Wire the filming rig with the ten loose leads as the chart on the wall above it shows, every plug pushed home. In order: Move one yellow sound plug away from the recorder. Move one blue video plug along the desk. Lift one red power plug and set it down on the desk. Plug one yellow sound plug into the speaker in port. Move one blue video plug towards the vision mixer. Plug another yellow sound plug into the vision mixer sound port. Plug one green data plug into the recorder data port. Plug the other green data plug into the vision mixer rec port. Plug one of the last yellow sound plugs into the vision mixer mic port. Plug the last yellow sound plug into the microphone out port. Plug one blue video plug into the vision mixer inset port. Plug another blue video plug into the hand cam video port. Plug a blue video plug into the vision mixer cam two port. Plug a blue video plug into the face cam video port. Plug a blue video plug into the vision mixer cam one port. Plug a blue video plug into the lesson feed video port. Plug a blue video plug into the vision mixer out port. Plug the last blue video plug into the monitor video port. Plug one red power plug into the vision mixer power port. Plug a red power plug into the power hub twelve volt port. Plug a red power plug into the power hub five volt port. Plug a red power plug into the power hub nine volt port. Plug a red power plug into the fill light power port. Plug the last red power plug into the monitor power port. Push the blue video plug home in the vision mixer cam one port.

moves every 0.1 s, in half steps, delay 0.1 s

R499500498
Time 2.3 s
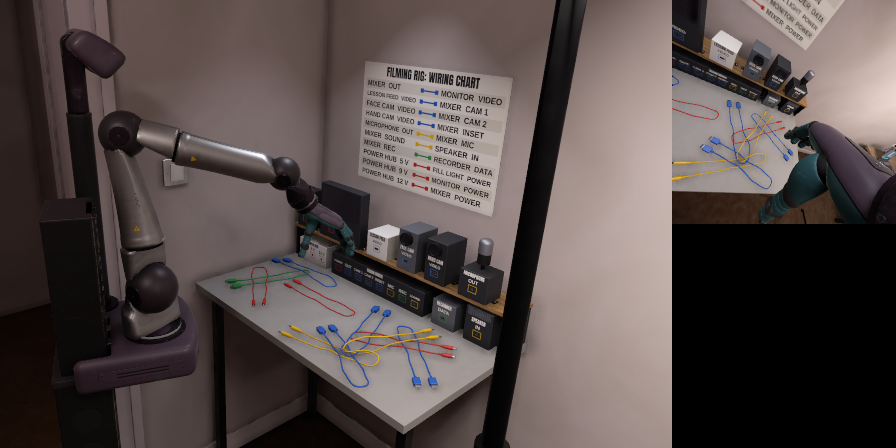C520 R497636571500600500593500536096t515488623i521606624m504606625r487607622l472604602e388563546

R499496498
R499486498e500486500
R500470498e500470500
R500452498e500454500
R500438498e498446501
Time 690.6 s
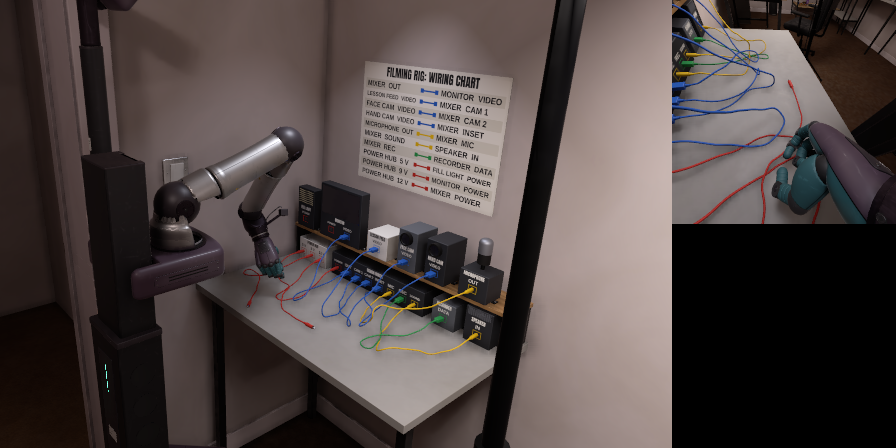C520 R465702670540589523511520403005t517532607i518562608m507543574r490540566l478539559e468585639

R582502332478596507500e564512392
R581504332480594508500
R568510339481586510500
R556514351485576511500
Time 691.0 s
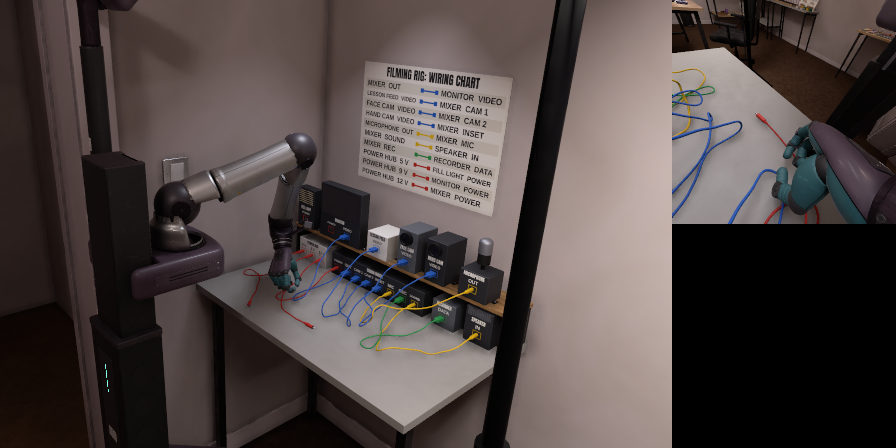C520 R478702644541591491462508408005t517532607i518562608m507543574r490540566l478539559e477586624

R537518379488560509500
R521516410492542506500
R510512447495524503500
hold
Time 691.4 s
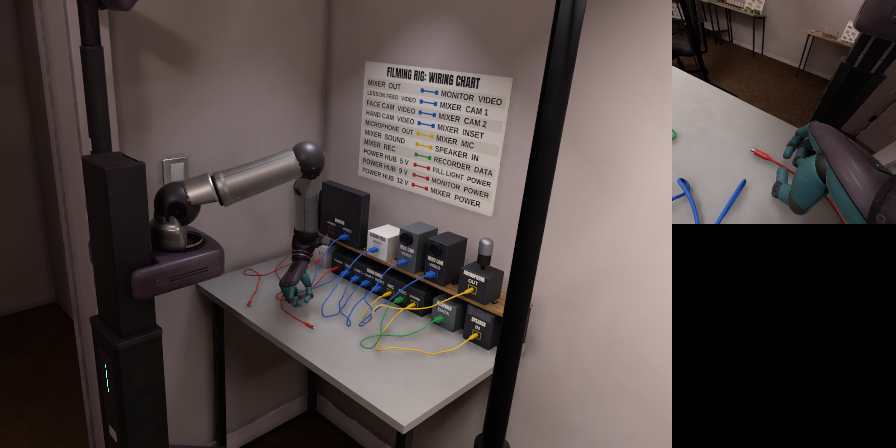C520 R484705625531592474435501424005t517532607i518562608m507543574r490540566l478539559e483588610

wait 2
R499498498
hold
R499500498t500496500i500504500
R502508490
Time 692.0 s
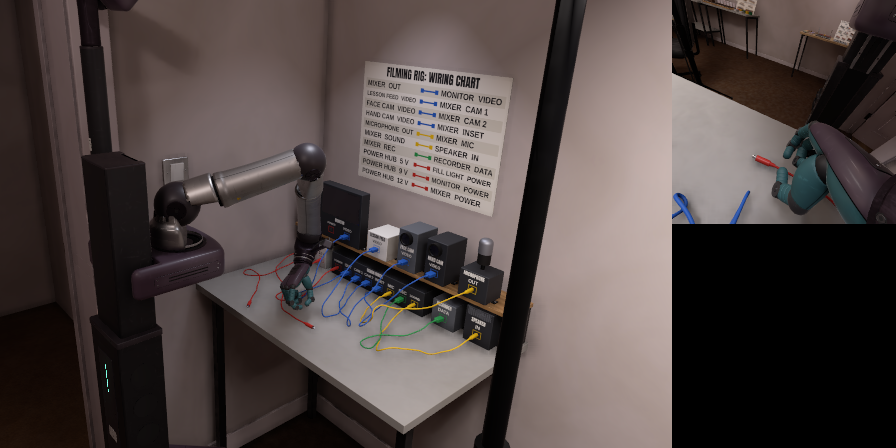C520 R484705622530591473432500426005t517532607i518562608m507543574r490540566l478539559e483589608

R508518481500502500500
R516532467
R520544459500504500500
R517550463
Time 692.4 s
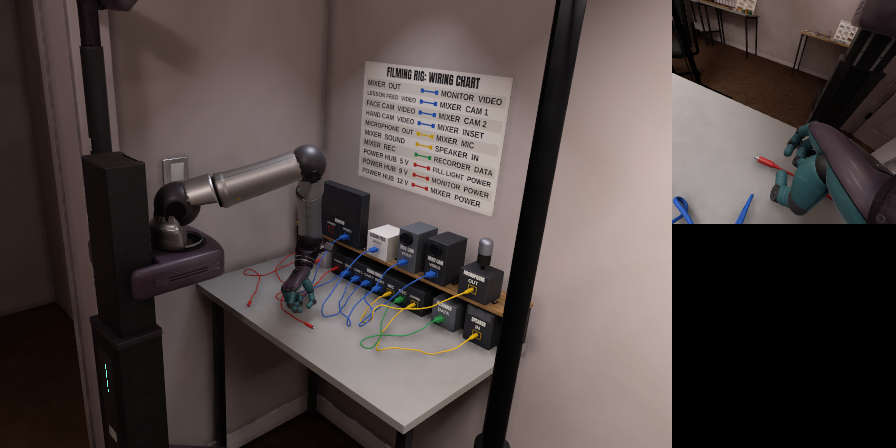C520 R485708620530591472432500427011t517529607i518566608m507543574r490540566l478539559e484590607

R510548474
R505538487
R501526494
R499516498
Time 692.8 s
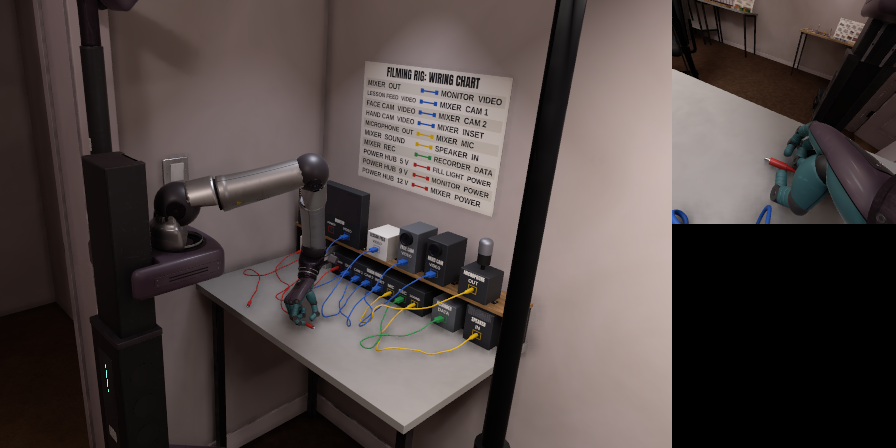C520 R488715616529591472431500428011t517528607i518566608m507543574r490540566l478539559e486596605

hold
hold
hold
Rt500505500i500495500
hold
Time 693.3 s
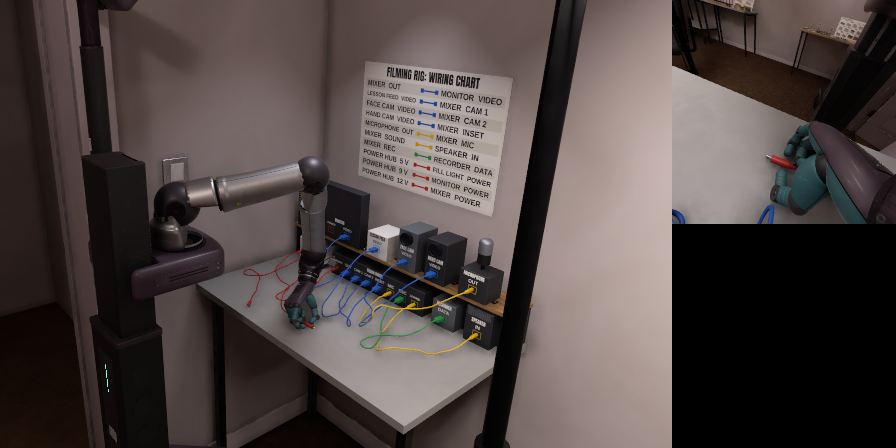C520 R488717615529591472431500428011t518529606i518566608m507543574r490540566l478539559e486597606

Ri500495500
Ri501495500
Ri501495500
R500502498t500501500i501495500
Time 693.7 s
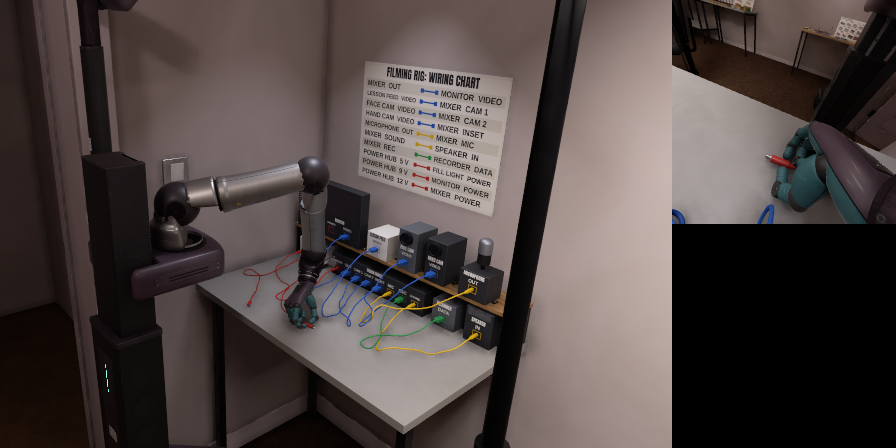C520 R488717616529591472431500428003t518533606i518560608m507543574r490540566l478539559e486597606

Rt500503500i501495500
Rt500504498i500495497
Rt502515491i503486490m500500497r500500498l501500498
Rt503524483i505478481r500500497
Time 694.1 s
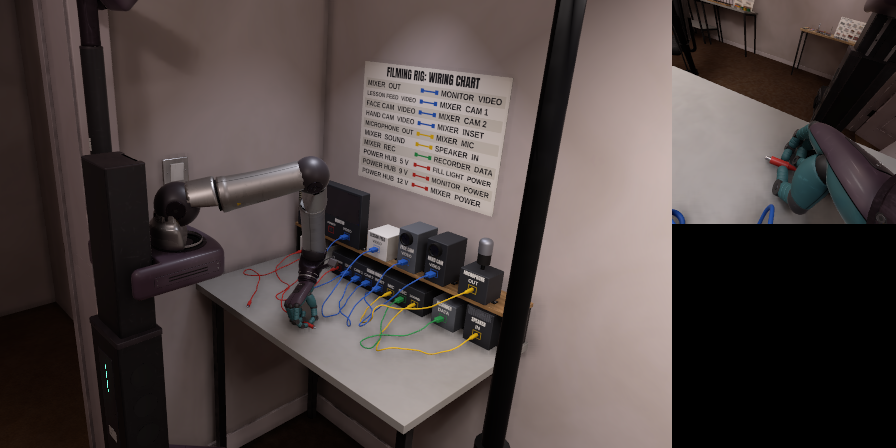C520 R488717615529591472431500428000t518534606i519556608m507543574r490540566l478539559e486597606

Rt504525483i506478482m500500497l501501497
Rm500500497r500500497
R498502500t503521486i505479484m500500497r500500497l501501498
Rt503523483i506477481m500500497l500500498
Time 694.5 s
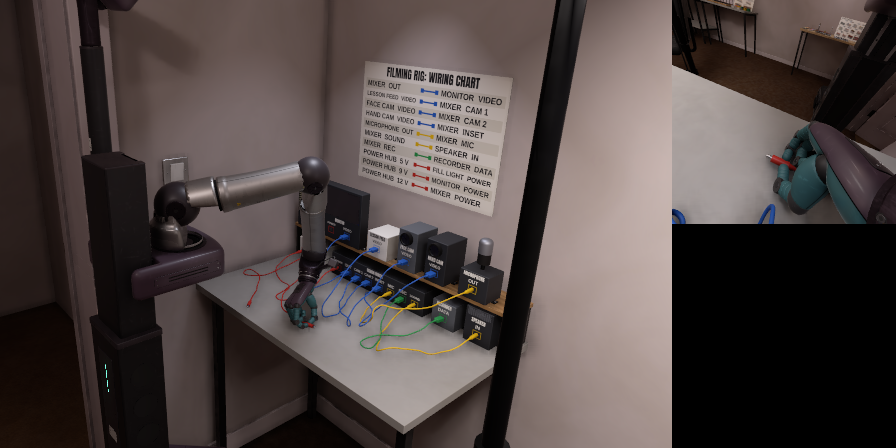C520 R488717615529591472431500428000t518536605i519555607m507543571r490540563l479540556e486598606

Rt503524482i506476480m500500497r500500497l500500498
Rm500500497l500500498
Rm500500497r500501497l500501498
Rm500500497l500501498
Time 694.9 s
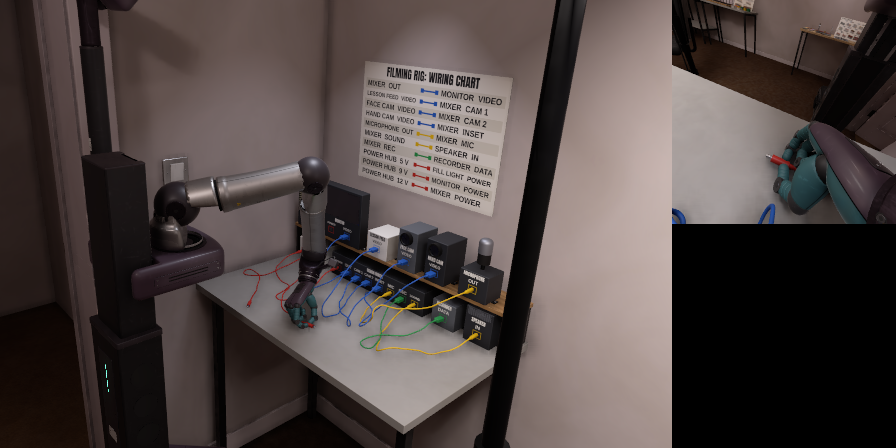C520 R488717616529591472431500428000t518537605i519556607m507543566r490540559l479540553e486598606

hold
Rm500501498r500501498l500501499
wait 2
Rm500501499l502496503
Rr500501500
hold
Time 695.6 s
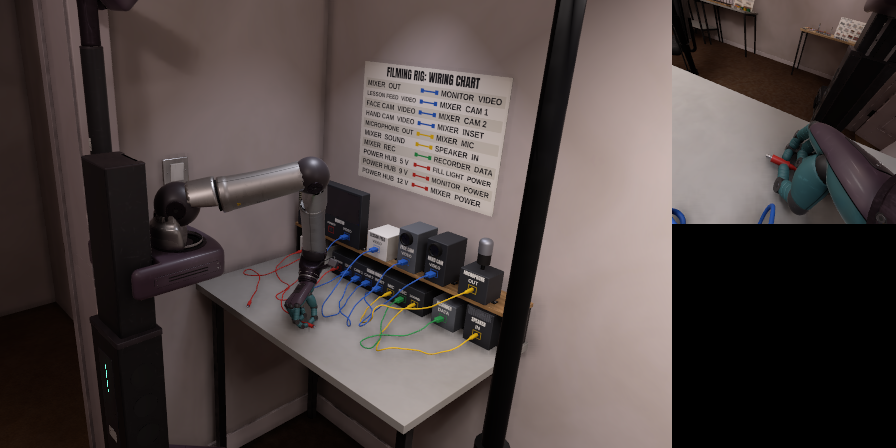C520 R488717616529591472431500428000t518537605i519556607m507544563r490542556l478541552e486598606

hold
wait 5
R499492498
R498480500
R497452503500498498500
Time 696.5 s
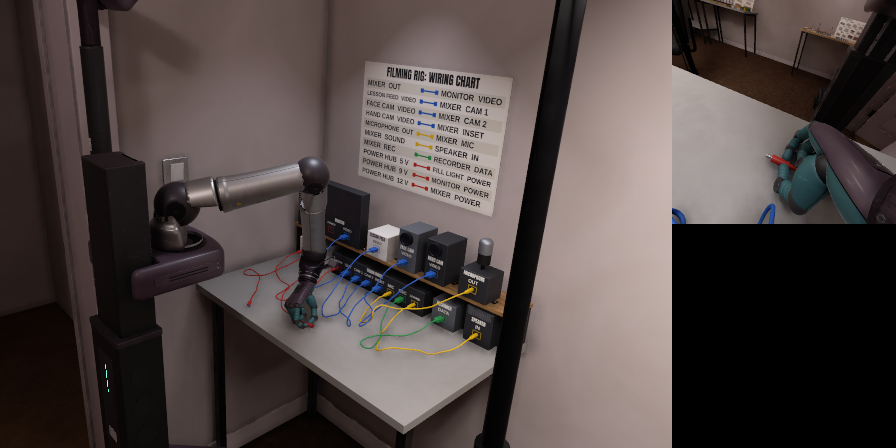C520 R488717616529591472431500428000t518537605i519556607m507545562r490542557l480538554e486598606

R495422511500496498500
R491386521502490499500
R491358531505486497500
R487336540505482497500
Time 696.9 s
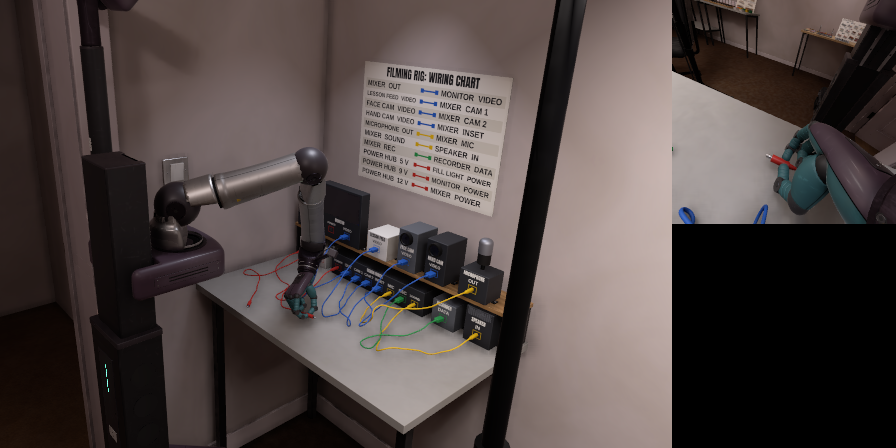C520 R487708617530591473432501426000t518537605i519556608m507545562r490542557l480538554e484589605

R482330549505480497500
R473342563507472496500
R463366580509462496500e437408504
R445404604514448495500
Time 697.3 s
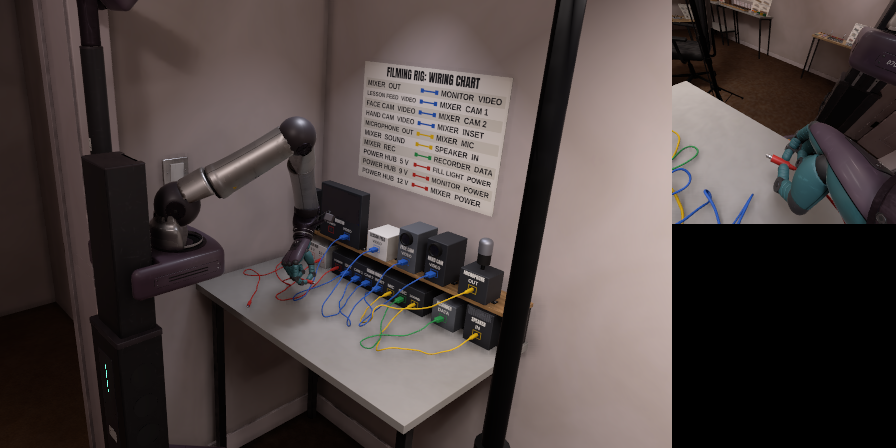C520 R485682625534592480441504420000t518537605i519556608m507545562r490542557l480538554e475569603

R432438624518438494500
R419468643522428495500
R413486652526422496500
R408494657527418498500e477500571
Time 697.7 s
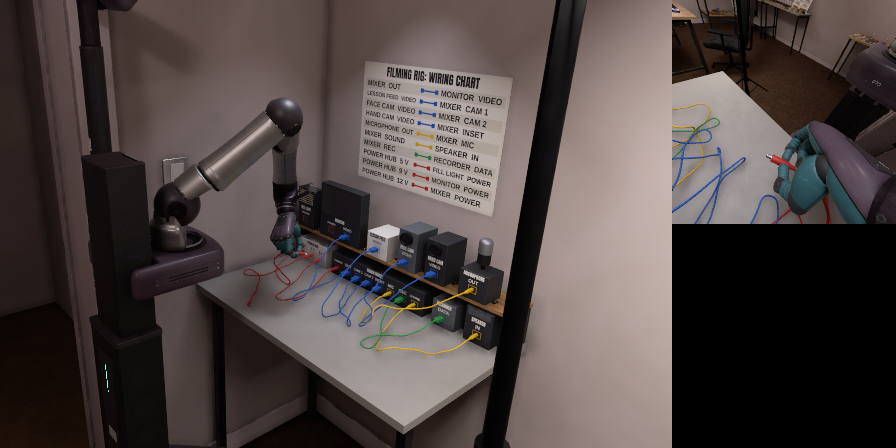C520 R477670643540591499468513406000t518537605i519556608m507545562r490542557l480538554e467560608

R407498659527418500500
R409498659528418504500
R413500660527418506500
R423502661525420508500
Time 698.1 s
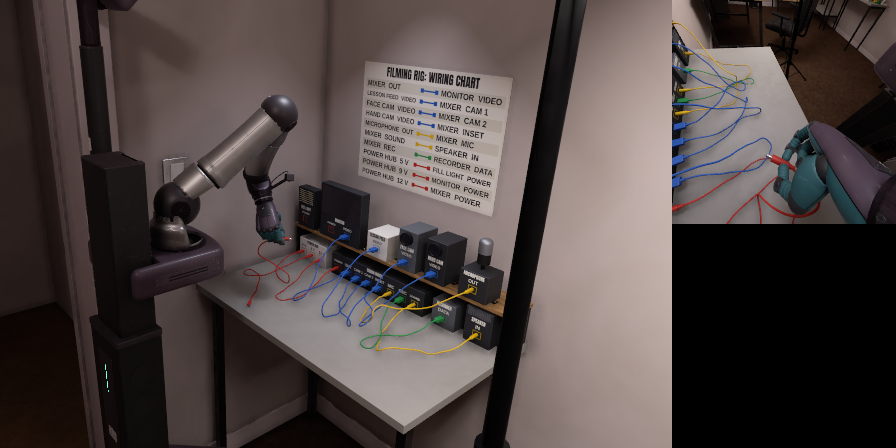C520 R463669669535589528510527404000t518537605i519556608m507545562r490542557l480538554e463561619

R438506660522426509500
R473516660521436509500
R506526660516446510500
R544536656513458507500e525582551
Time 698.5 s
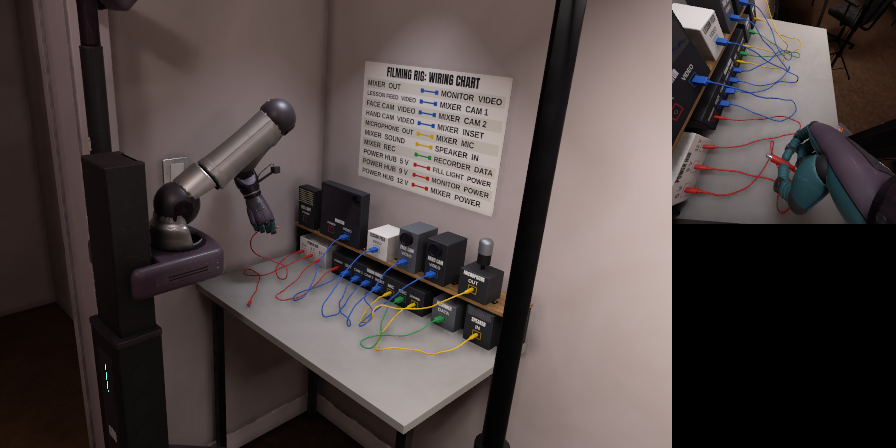C520 R452670695515586549544539419000t518537605i519556608m507545562r490542557l480538554e462565629

R570542650511468507500
R578540631507476504500
R577532609505482503500
R560520576
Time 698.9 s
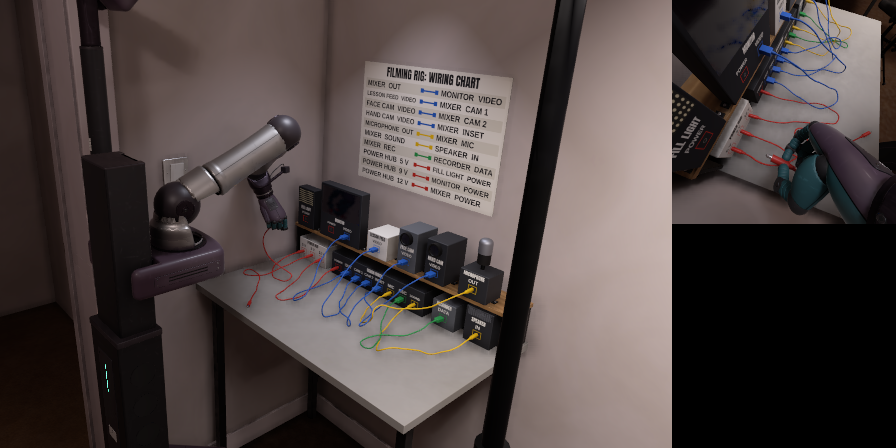C520 R458676720500583556558545432000t518537605i519556608m507545562r490542557l480538554e466578637

R544512547
R526504522
hold
hold
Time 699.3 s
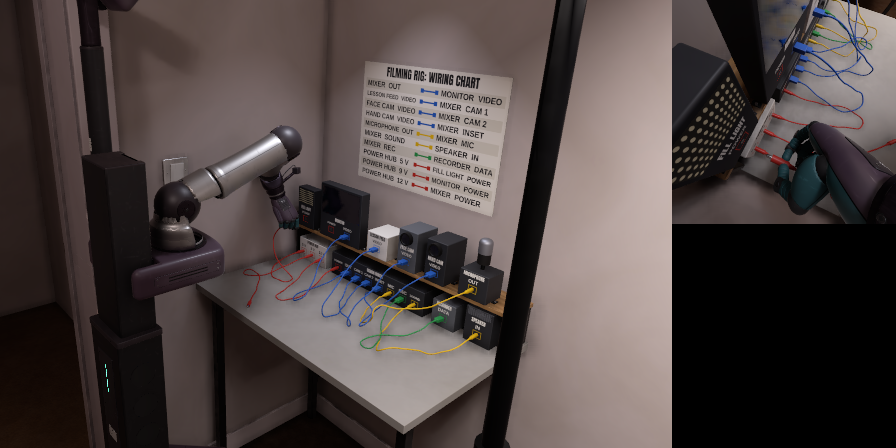C520 R466679730497583556561546436000t518537605i519556608m507545562r490542557l480538554e466585641

R503500497502500500500
hold
hold
R500498498
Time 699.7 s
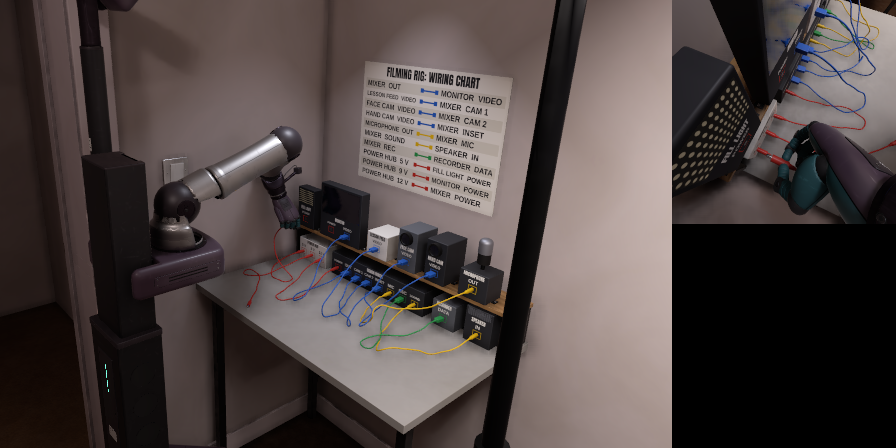C520 R467679731497582557561547436000t518537605i519556608m507545562r490542557l480538554e466585641

R502498499
R507496504
R516496510
R528494521
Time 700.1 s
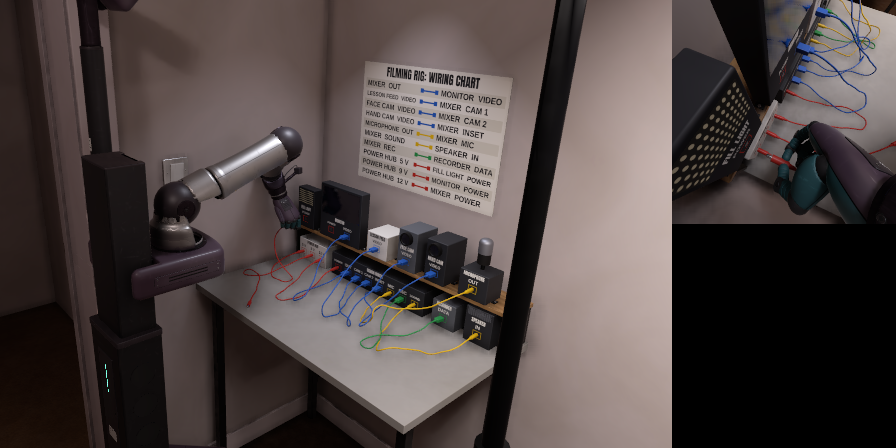C520 R467679731497582557561547436000t518537605i519556608m507545562r490542557l480538554e466585641

R537494527
R535494527500502500500
R528494521
R519496515502504499500
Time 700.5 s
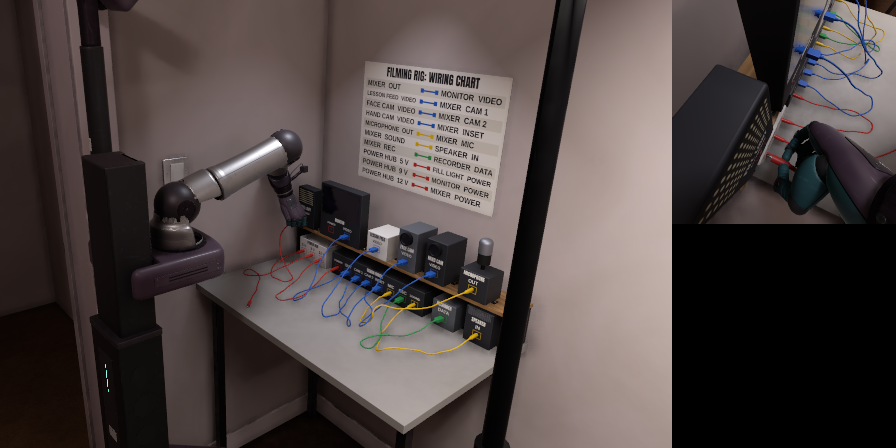C520 R472678735497582557560547436000t518537605i519556608m507545562r490542557l480538554e466588642

R510496509
R507496504
hold
hold
hold
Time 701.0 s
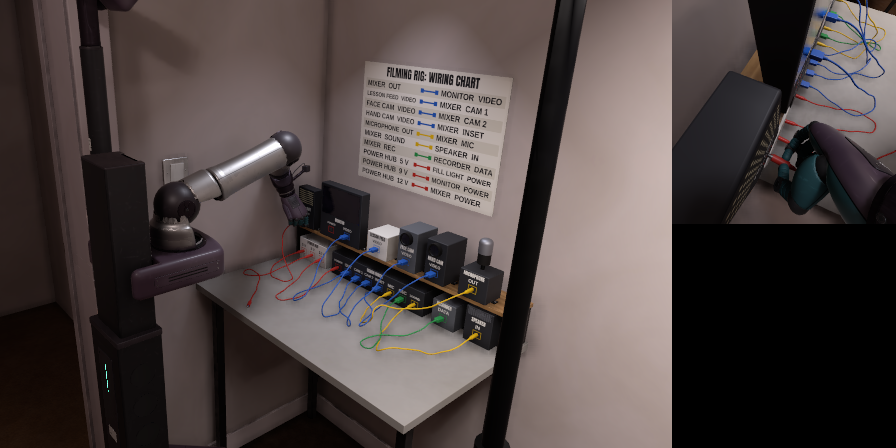C520 R474678737498582557560547435000t518537605i519556608m507545562r490542557l480538554e466589644

R506492499500504498500
R508490502500508498500
R513488505500512498500
R517488508500514500500
R521488509500512500500
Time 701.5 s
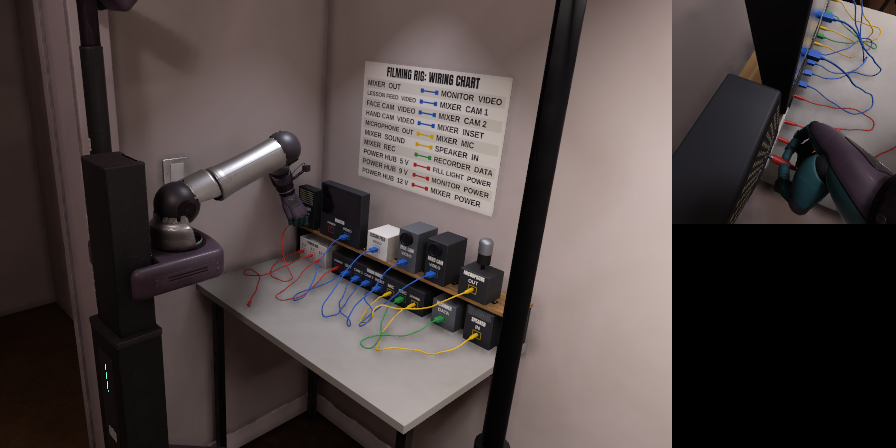C520 R474678737500582557557547433000t517537605i519556608m507545562r490542557l480538554e465589644

R520490511
R518490510
hold
R515490506502502499500
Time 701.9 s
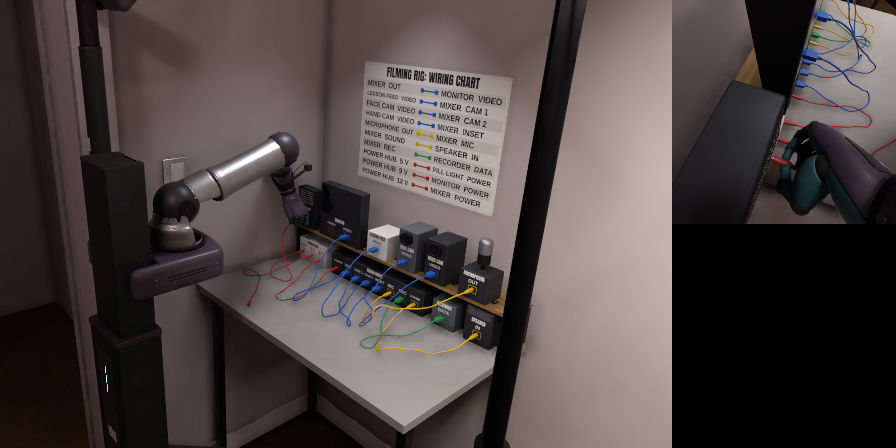C520 R475678738502582557554547430000t515538605i519556608m507545562r490542557l480538554e464590646

R510492502
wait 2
R504494499
R499498496
R497498495
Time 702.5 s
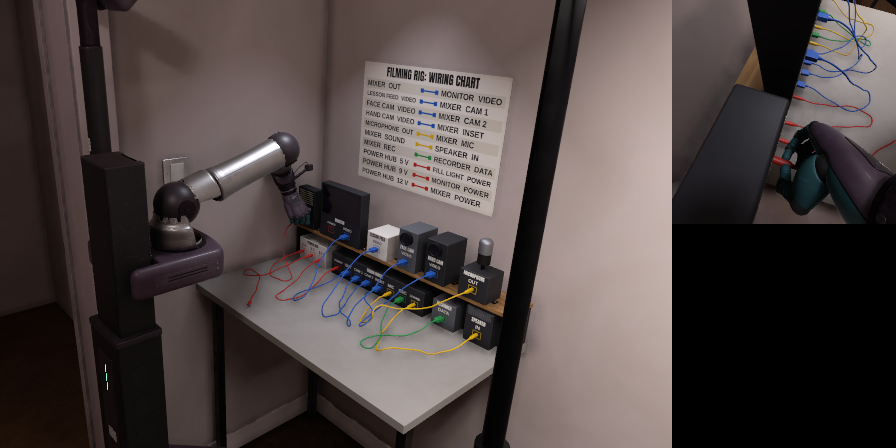C520 R476678738503582557554547430000t515538605i519556608m507545562r490542557l480538554e464590646

R496500493500500500500
hold
hold
R497498495
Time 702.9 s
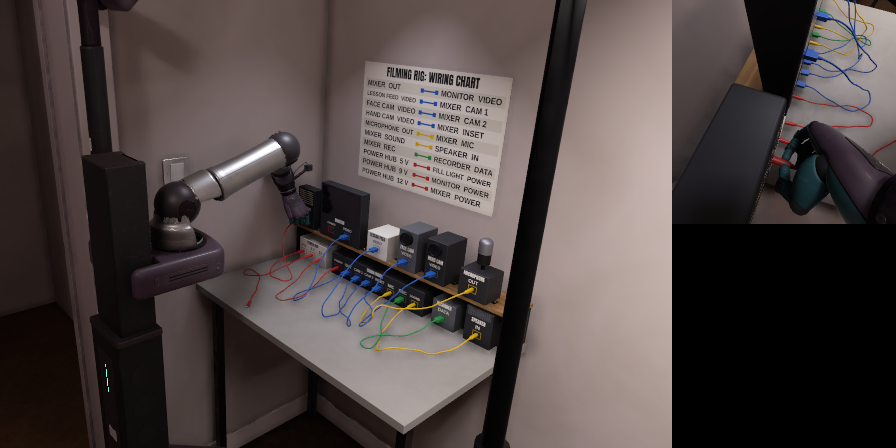C520 R476678738503582557554547430000t516537605i519556608m507545562r490542557l480538554e465590646

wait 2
Rt502513492i503486491
Rt499500500i500499500
Rt500498500i500502500
Rt500496500i500504500
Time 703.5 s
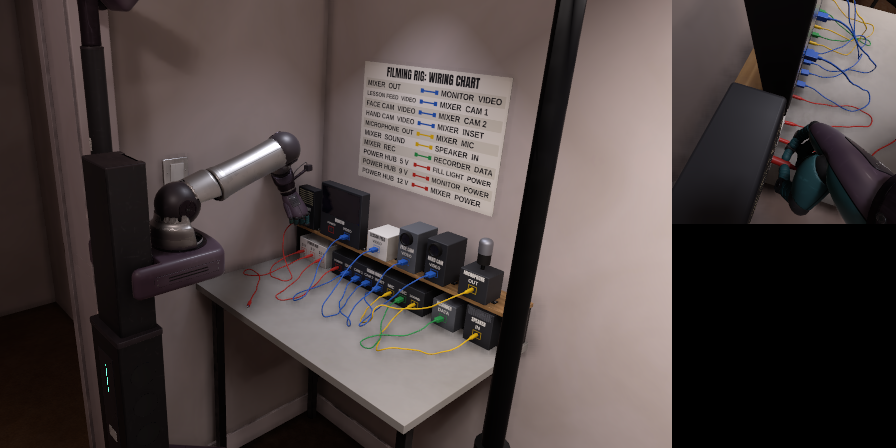C520 R476678738503582557554547430000t516536606i519556608m507545562r490542557l480538554e465590645

Rt500496500i499504499
hold
Rt500499500
R501498496i500501500m500499504r500499502l500500501
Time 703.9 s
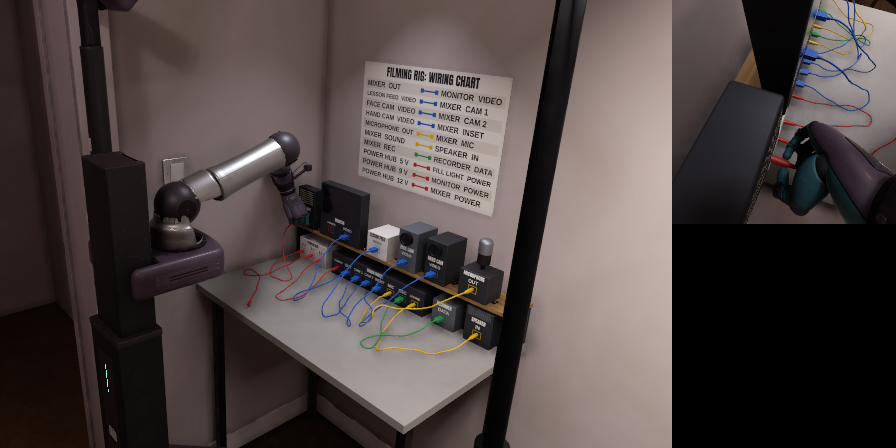C520 R475678738503582557554547430006t516532606i518560608m507545562r490542557l480538554e464590646

Rt501501500m500498507r500497504l500500503
Rm499499508r500498506
Rt501500501m499499507r500500504
Rm500500505r500499503
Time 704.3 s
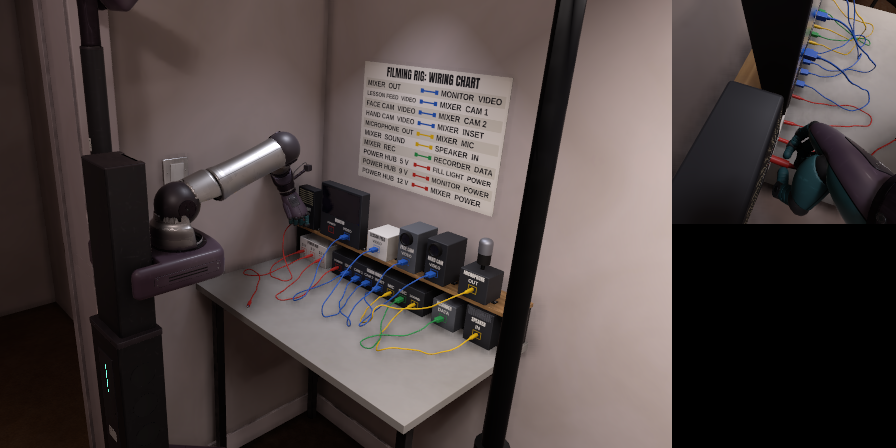C520 R475678738503582557554547430005t517532606i518561608m507543569r490540561l479537557e465590646

Rm500500502r500500502l500501501
Rm500501502r500500502
Rr500500502
Rl500500501
Rr499500502l500500501
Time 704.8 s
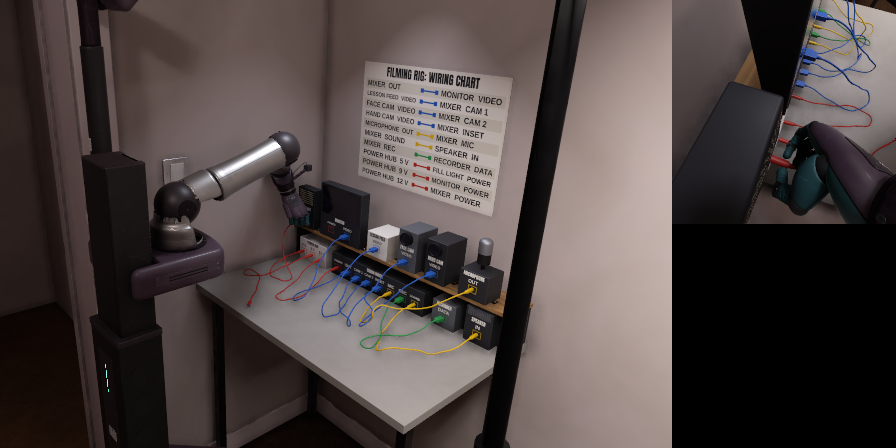C520 R475678738503582557554547430006t517532607i518562608m506544574r491540565l479538558e465590646

R501498496
Rl500501501
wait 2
R499494494
R496488489
R491478477
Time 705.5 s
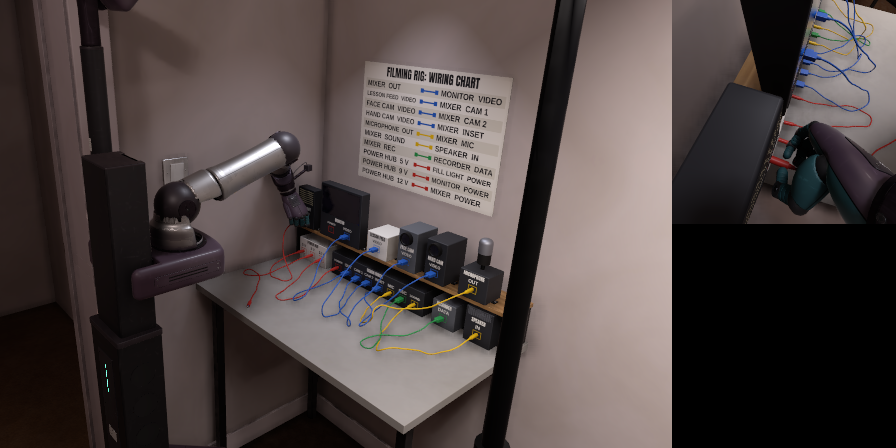C520 R475678737503582557554547430006t517532607i518562608m506544574r490540566l478539560e465590645

R482470463
R466464436498506500500
R449466410498512500500
R433476375497522497500
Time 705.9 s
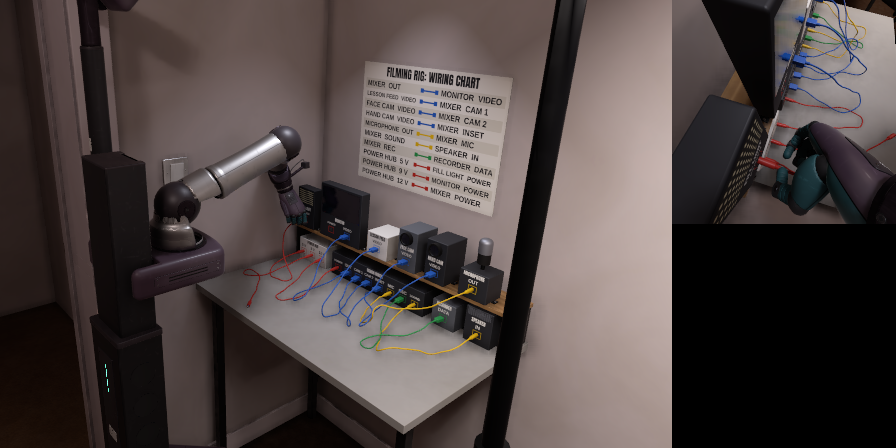C520 R472673731504582557553547429006t517532607i518562608m506544574r490540566l478539560e466585642

R425492349495532497500
R417508337491542496500
R417522339489552495500
R424534351485566494500e487484503
